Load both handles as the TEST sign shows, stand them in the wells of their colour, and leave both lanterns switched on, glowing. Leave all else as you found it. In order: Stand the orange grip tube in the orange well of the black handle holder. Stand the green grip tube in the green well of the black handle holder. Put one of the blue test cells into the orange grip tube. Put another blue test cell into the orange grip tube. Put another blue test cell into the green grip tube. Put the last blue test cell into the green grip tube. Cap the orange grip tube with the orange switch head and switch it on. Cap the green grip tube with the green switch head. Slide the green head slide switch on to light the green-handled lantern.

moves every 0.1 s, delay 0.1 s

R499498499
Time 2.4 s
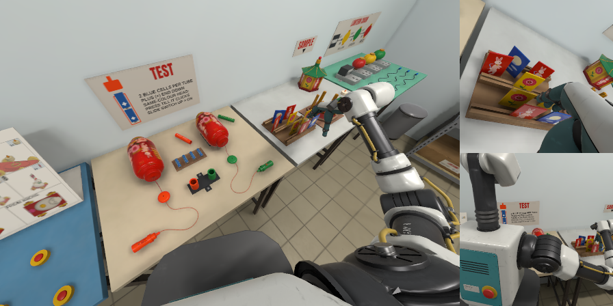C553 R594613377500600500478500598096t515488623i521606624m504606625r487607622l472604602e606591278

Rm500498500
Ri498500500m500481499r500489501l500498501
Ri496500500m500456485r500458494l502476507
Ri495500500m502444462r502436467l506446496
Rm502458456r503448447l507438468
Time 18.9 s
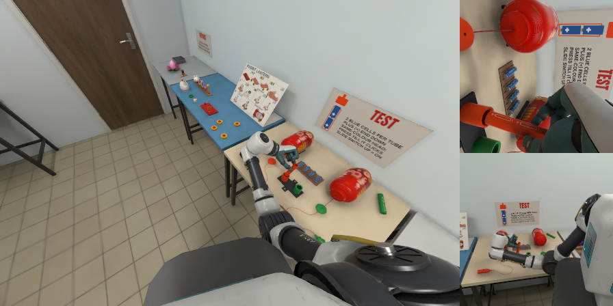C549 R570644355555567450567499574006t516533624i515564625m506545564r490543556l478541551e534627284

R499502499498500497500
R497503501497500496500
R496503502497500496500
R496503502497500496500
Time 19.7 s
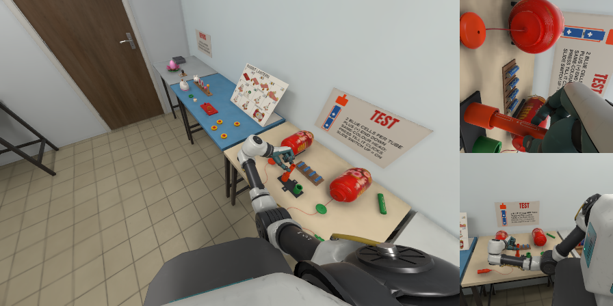C549 R569647356561557445567498574006t516533624i515564625m506545564r490543556l478541551e532625286

R496503501497500497500
R498504500498500498500
R499505500499500498500
R499505500
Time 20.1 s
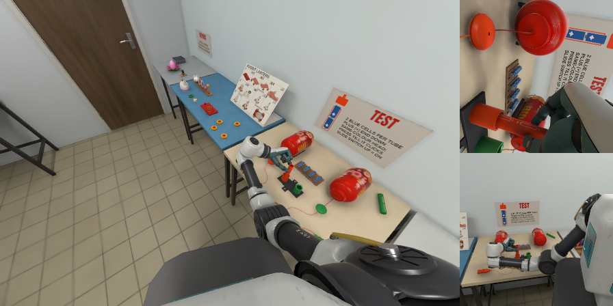C549 R568649356563552443567499574006t516533624i515564625m506545564r490543556l478541551e531624288

R499504500
R499504499
R499504499500500500500
R499504499
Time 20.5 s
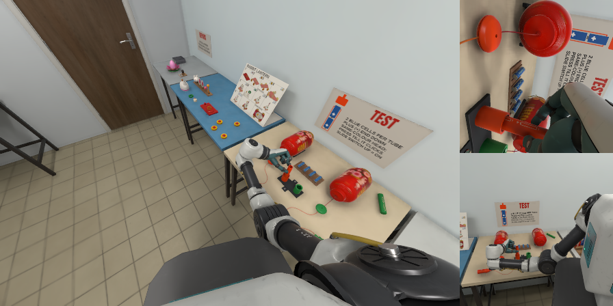C549 R567651357564552443567498574006t516533624i515564625m506545564r490543556l478541551e531624288

R499504499
hold
hold
hold
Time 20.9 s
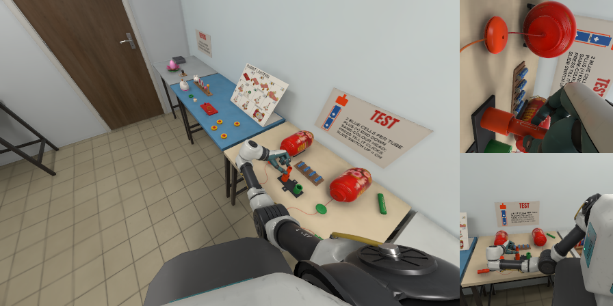C549 R567653357564551443567499574006t516533624i515564625m506545564r490543556l478541551e531624288

R499499499t500504499i501496499
Rt500501500i500499500
Rt500498500i500502500
Rt500496500i500504500
R496496502t500492500i500505500m500500502r500499502l500499501
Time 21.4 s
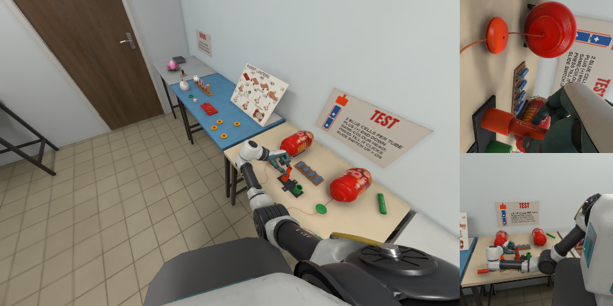C549 R567654357564551443567499574008t516532625i515565626m506545564r490543556l478541551e531624288

R493493505m500501504r500498503l500499503
R492493506t500496500i499500500m500500506r500497504
R494492505501501501500t500497500i500501500m500500506r500499505l501499506
R497485510505503503500t499498500m500499503l500500504
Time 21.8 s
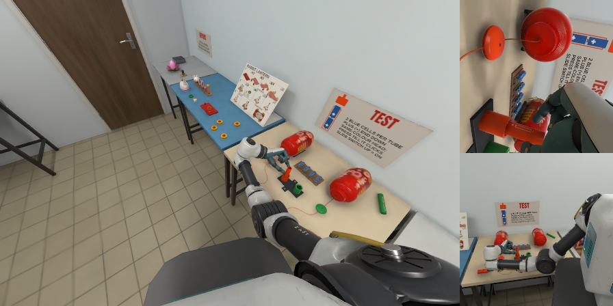C549 R565652359564552443567499574017t516525625i515569626m506545569r490541560l478540554e529622290

R502475516510506504500m500500502r500500504l500500503
R514469516515511506500m500500502r500500502l500500502
R528469511518514507500t500499500r500500502
R543473504518516506500m500500502r500500502
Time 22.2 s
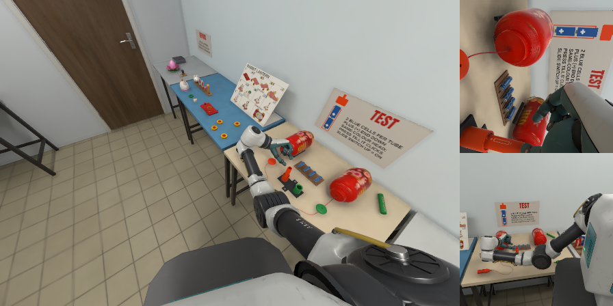C549 R568643365553565446576492564019t515523625i515571626m506544572r490541564l478540558e531618296

R554479497518517505500l501500501
R560484491516517503500
R561489486514516502500m500499501l501499501
R561493481512514500500
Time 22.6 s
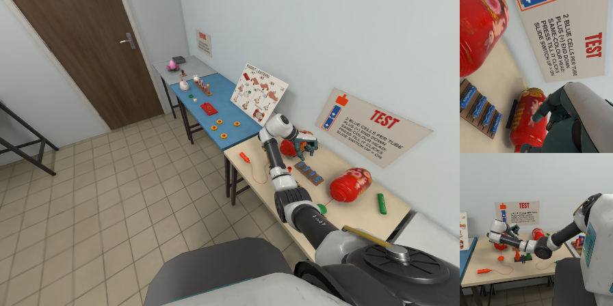C549 R587636365537579452588485544020t515523625i515571626m506544573r490541566l479540559e547617299

R561494479510512499500
R560496477509511498500
R559496476509511498500
R559498474508510498500
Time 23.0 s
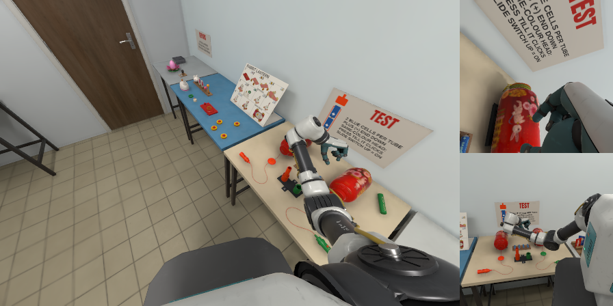C549 R616635356528587460595479522019t515523625i515571626m506543574r490541566l479539560e568616293

R558498474507509497500
R555499474506509497500
R552500475507508498500
R548503476507508499500
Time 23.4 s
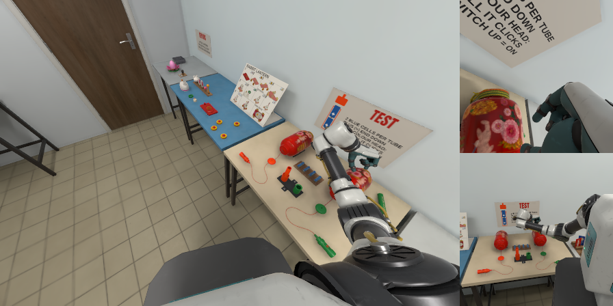C549 R640635346526590465597474506019t515523625i515571626m506543574r490541566l479539560e588611284

R546506477507509500500
R543511478509510502500
R542517477511511504500
R538525477513513506500
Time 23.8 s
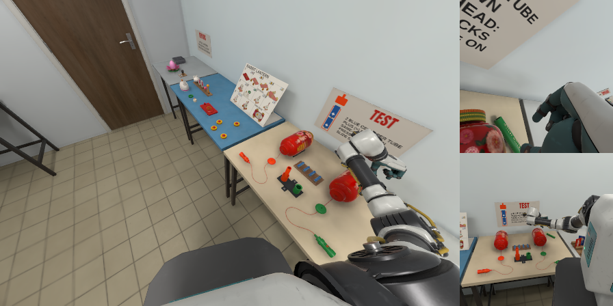C549 R660640337520594473597476490019t515523625i515571626m506543574r490541566l479539560e602602275

R534532477515516508500
R524533481515515508500
R514530486513512506500
R507525491510509505500
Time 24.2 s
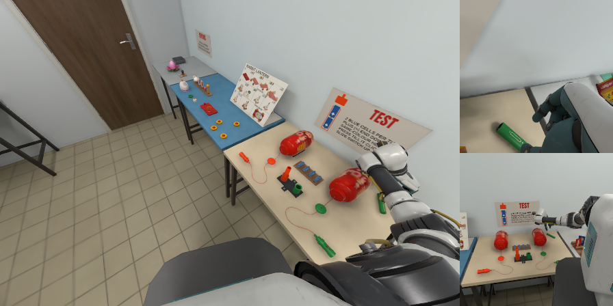C549 R672654330505599490594492466019t515523625i515571626m506543574r490541566l479539560e607596270

R502519494507507504500
R500513496504505502500
R498510497502503501500
R498506498501501501500
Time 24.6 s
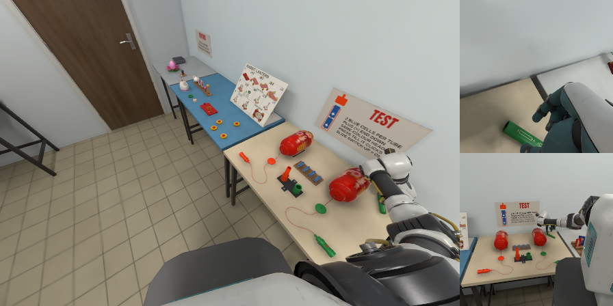C549 R674662328500600499590500457019t515523625i515571626m506543574r490541566l479539560e606598271

R498502499
hold
hold
R499498499
hold
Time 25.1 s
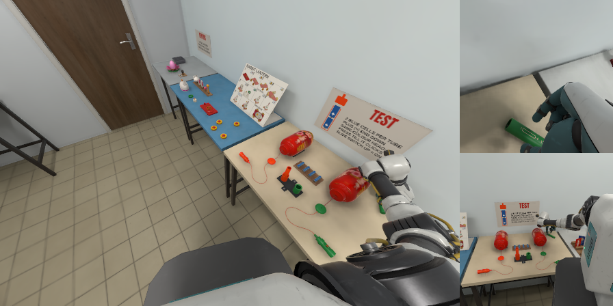C549 R673664328499600500590501457019t515523625i515571626m506543574r490541566l479539560e605599272

hold
R499503499
R499508500500500499500
R498510500
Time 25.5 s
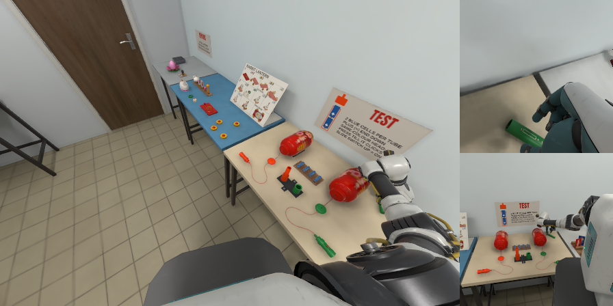C549 R674665328499600500590500457019t515523625i515571626m506543574r490541566l479539560e605599273

R498508499t500506500i500494500
R498504498
R499501499t500506500i500494500
Rt500505500i500494500
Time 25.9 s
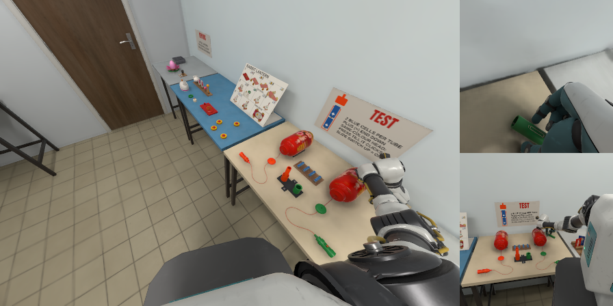C549 R674669328500600499590500457013t515527625i515567626m506543574r490541566l479539560e601602275

Rt500505500i500494500
Rt500505500i501493500
Rt500504498i501495498
Rt501510497i502489496m500500498r500500498l500501498
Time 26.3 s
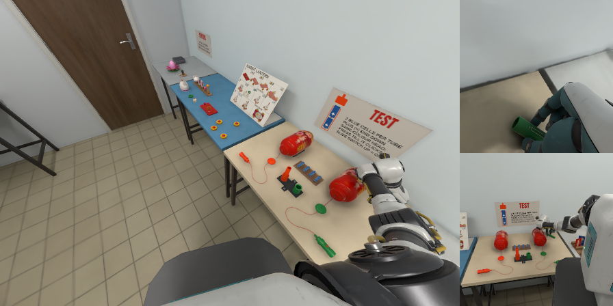C549 R674670328500600500590500457008t515530625i515563626m506543574r490541566l479539560e601602276

Rt501517494i502483493m500500497r500500497l500500497
R498495498t501518494m500500497l501500497
R498493498t502519494i503483494m500500497r500500497l501500497
R498491499500499500500t502518494m500500497r500500497
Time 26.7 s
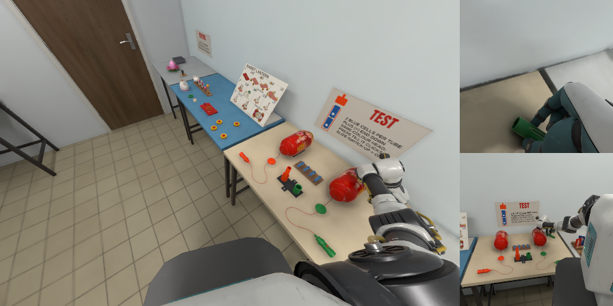C549 R674670328500600500590500457006t515531624i515561625m507543571r490540563l479539557e601602276

R497490500499498499500m500500497l500500498
R496484501496493497500m500500497r500500497l500500498
R493477503492487495500
R490472504487480492500m500500497r500501497l500501498
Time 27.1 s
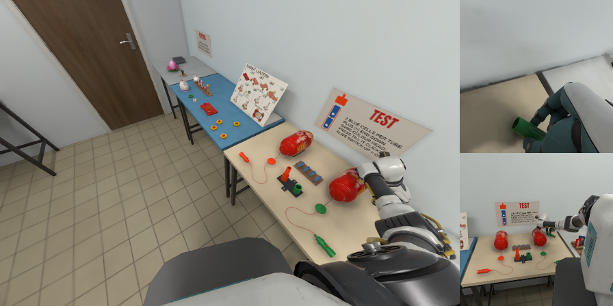C549 R673666328502600497592497461006t515532624i516561625m507544568r490540560l479539554e603601273

R487472504483476489500
R485474504480474488500m500500497r500501498l500501498
R484475504479473487500
R484477504479474486500
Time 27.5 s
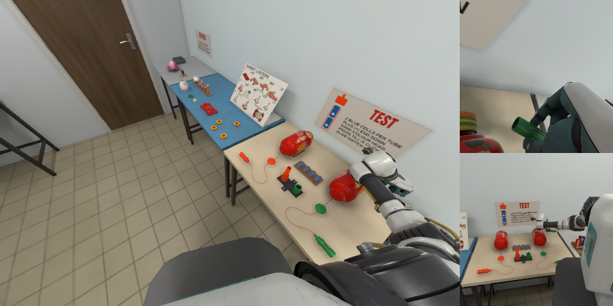C549 R670655330520595478597478495006t515532624i516561626m507544565r490541558l479540552e607600266

R484478503479474486500t503517495m500501499r499501499l500501499
R483479502479475485500
R482479501479476484500
R482480501478478484500
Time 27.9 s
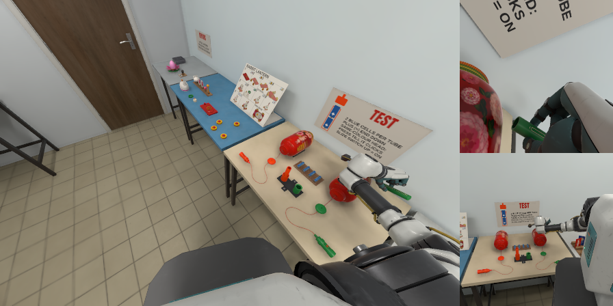C549 R664645331551578464584464540006t516531624i516561625m507544563r490542556l478541551e608600259

R482480501477479483500
R481481501477480481500
R480481501477480480500
R480481501478482480500
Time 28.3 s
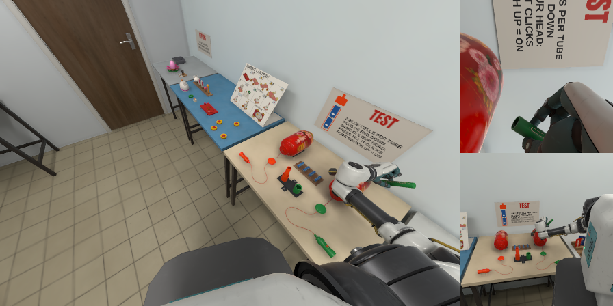C549 R658636331579549463556466575007t516531624i516561625m507545563r490542556l478542551e609601252

R481482501478484479500
R481483501478485479500
R480484502479486478500
R479484502479487477500
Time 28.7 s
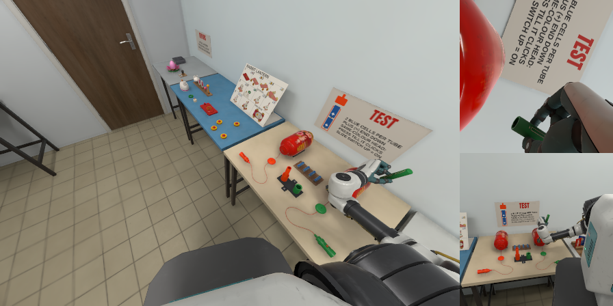C549 R650628332596512475527481595007t516531624i516561625m507545563r490542556l478542551e609601246

R478486502479488475500
R476487503478489474500
R475488503478490473500
R474489503479490471500
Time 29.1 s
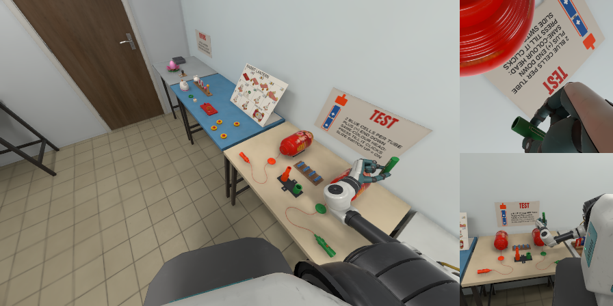C549 R641620334596472495507506600007t516531624i516561625m507545563r490542556l478542551e609601242

R474492503480491471500
R473494503481492470500
R472496503482493469500
R472498503483494469500
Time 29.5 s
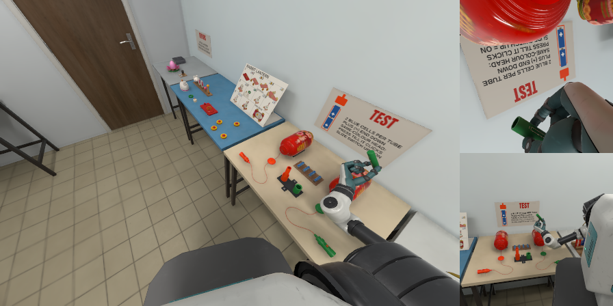C549 R630616336575437521502534594007t516531624i516561625m507545563r490542556l478542551e609600238

R472501503484494469500
R471503503485494468500
R471505502486495467500
R471508501487496466500
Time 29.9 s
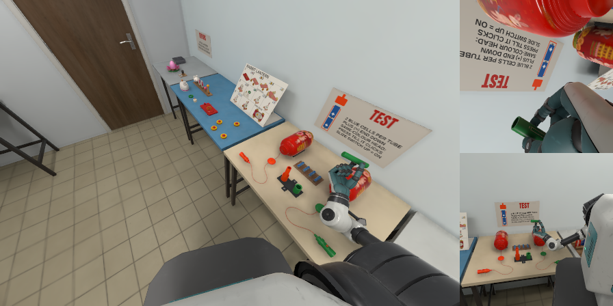C549 R616616338538418543515552584007t516531624i516561625m507545563r490542556l478542551e610599236

R472510501488496465500
R473512501489495466500
R474514500490495465500
R475517499492496465500
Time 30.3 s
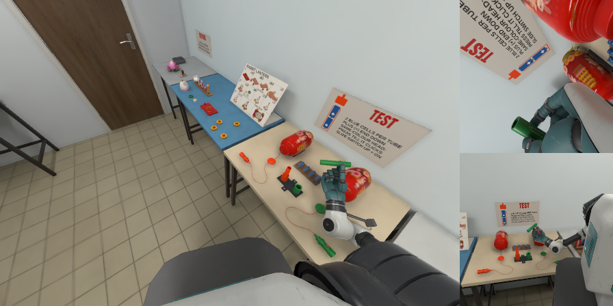C549 R603621339493420559536553577007t516531624i516561625m507545563r490542556l478542551e610598235

R476518498493496465500
R478519498495495466500
R480518498496495467500
R483517498498496469500
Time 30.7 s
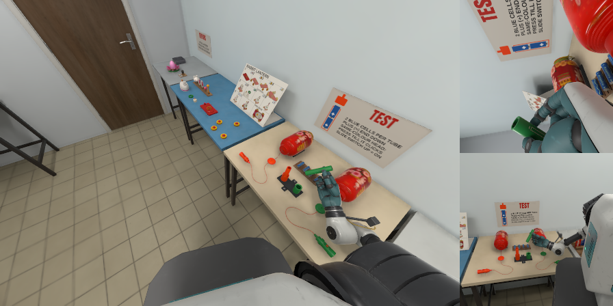C549 R593628338457437564553540575007t516531624i516561625m507545563r490542556l478541551e610597236

R486516498499496471500
R488515499500496475500
R490513499501496478500
R492510499501496483500
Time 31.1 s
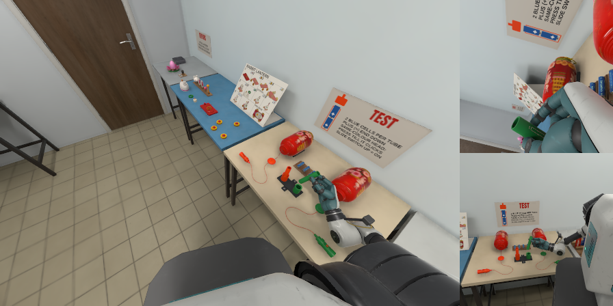C549 R585638337429466562561513578007t516531624i516561625m507545563r490542556l478541551e611597237

R494507500501497488500
R496505500500499493500
R498503500500499496500
hold
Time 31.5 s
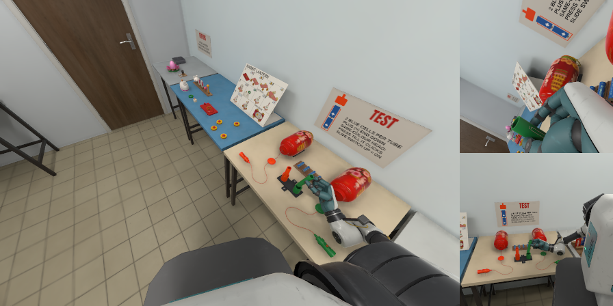C549 R582643337421480558559500580007t516531624i516561625m507545563r490542556l478541551e611598238

hold
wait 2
R498499501
R498499502
hold
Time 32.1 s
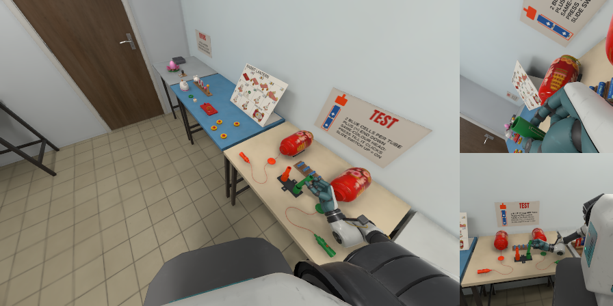C549 R582644337420481558559499581007t516531624i516561625m507545563r490542556l478541551e611598238

hold
hold
R500498501499500500500
R501499501497500501500
R501500501
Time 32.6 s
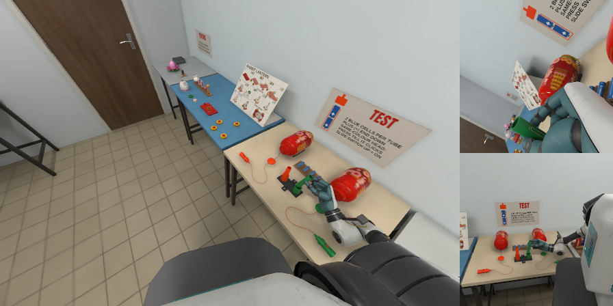C549 R582644337421481558559500581007t516531624i516561625m507545563r490542556l478541551e611598238

R499502501
R499503501
R499503500
R500502500
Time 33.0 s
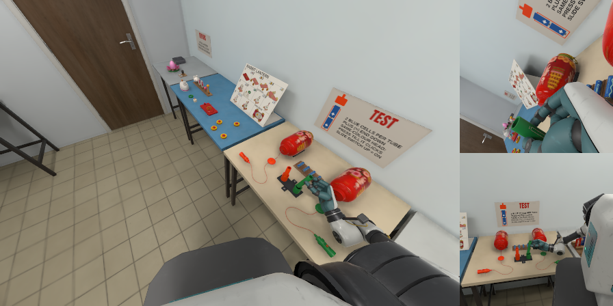C549 R583645337421482558559502581007t516531624i516561625m507545563r490542556l478541551e610598239

R501501499499500499500
R501500499498500498500
R499501500498500497500
R497501502497500496500
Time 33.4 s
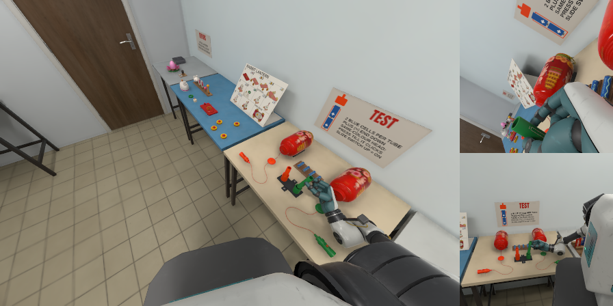C549 R584646337420483558559503581007t516531624i516561625m507545563r490542556l478541551e611598238

R496501503497500496500
R496501503497500496500
R495502502497500495500
R495502502496500495500
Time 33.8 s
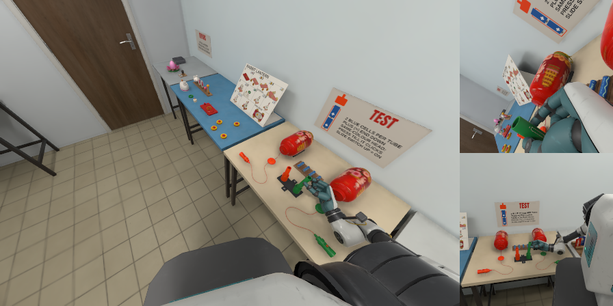C549 R583647338420490559559502581007t516531624i516561625m507545563r490542556l478541551e612596239

R496503502497500496500t503518494i502483494r500501499
R496503503497500496500
R497503502498500497500
R497503502498500497500
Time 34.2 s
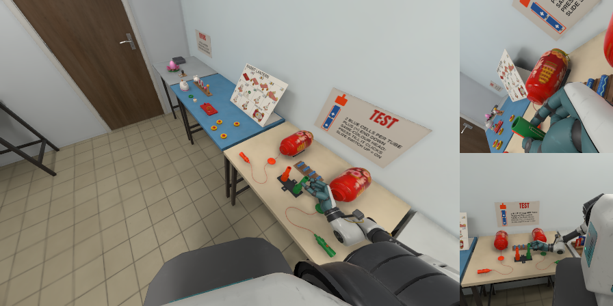C549 R581649338419497559559502581007t516531624i516561625m507545563r490542556l478542551e612595239

R498504502
R498504501499500499500
R499505500
R499505500
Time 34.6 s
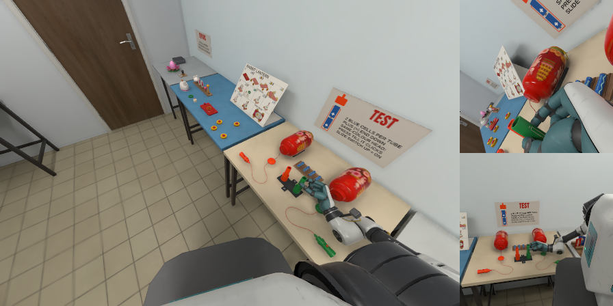C549 R581652339419501559559502581006t516532624i516561625m507545563r490543556l478542551e612596239

R499504500
R499504501
R498504501
hold
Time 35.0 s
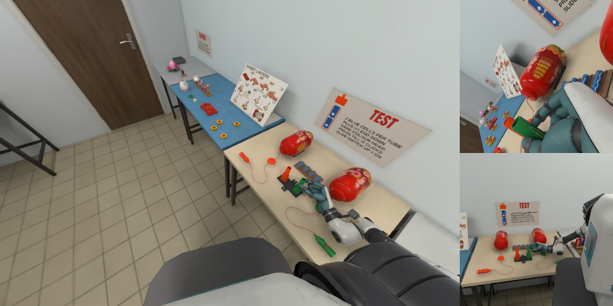C549 R581654339419501559559502581006t516532624i516561625m507545563r490543556l478542551e610598239

R499499500
hold
hold
Rt501510497i501490497
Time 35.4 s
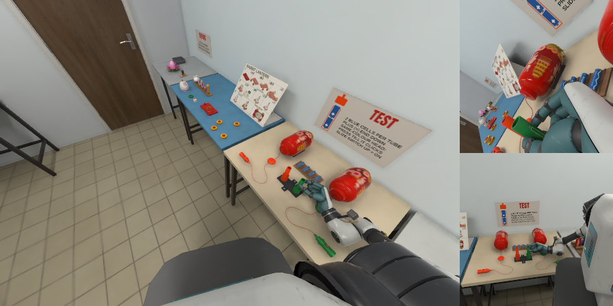C549 R581655339419501559559502581006t516532624i516561625m507545563r490543556l478542551e610599239

R499499500t500501500i500499500
Rt500498500i500502500
Rt500496500i500504500
Rt500494500i500506500m500500502r500499502l500499501
Ri500506500m500500504r500499504l500499504
Rt500498500i500503500m500500506l501498506
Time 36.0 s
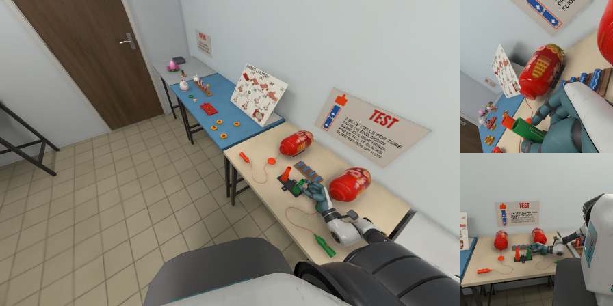C549 R581655339419501559559502581015t516526624i515567626m507545564r490542557l478541551e610599239

Rt499500500m500500506r500499506
Rm499500506r500500504l500500502
Rm500499504r500501503l500500502
R500497499m500499504r500500502
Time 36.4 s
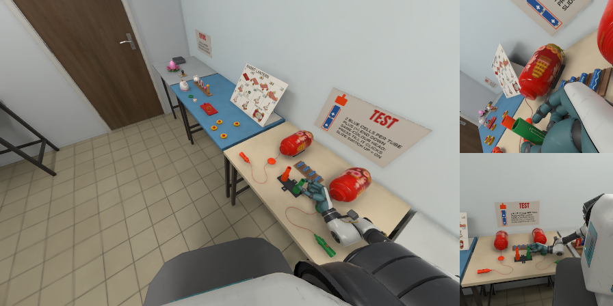C549 R581655339419501559559503581016t515525624i515569626m506544571r490541563l478540556e610599239

R504495497m500500502r500500502
R506494495l501500502
R505495496500501501500r500499501
R504494497499502504500t500503499i500497499r500499501
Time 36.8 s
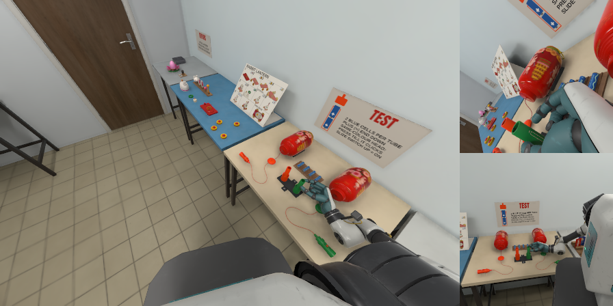C549 R583654337419501559559503580016t515525625i515569626m506544574r490541565l478539559e611597239

R505490497498505509500t501508498i501491498m500500499r500499500l500500499
R506486498498508514500t500503499i500497499m500499500r500499501l500499500
R506485500498509517500t500507499i500493499m500500499r500500499l500500499
R505484502498510520500t501511497i501490497m500500497r500500497l501500497
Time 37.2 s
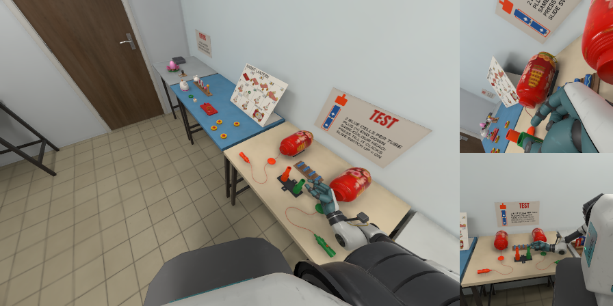C549 R586649337425491566565514575008t516530623i516563624m506543574r490540566l478539559e613594237

R506484505498512523500t501513496i502487496m500500497l501501497
R508483507498514527500t499496501i499503501m500500502r500500502l500500502
R510483508499515529500t499489503i498510503m500500502r500500502l500500502
R512483509499515531500m500500502r500500502
